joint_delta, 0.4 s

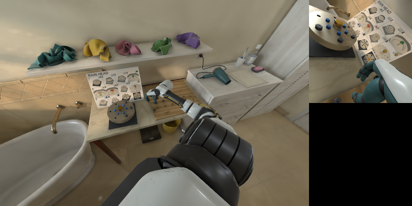R joints 1 50 94 58 -55 -13, 458 -465 934, 3 1 -100, 97 24 4, 35, tips 15 22 125, 24 72 125, 6 72 125, -10 40 66, -21 39 59. Torso joints 458. Base. Head -47 48. Camera 44 -64 1558, 46 -49 -74, -73 -68 0

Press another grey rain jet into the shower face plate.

R487537387494577565501t500500500i500500500m500500500r500500500l500500500 B500500500
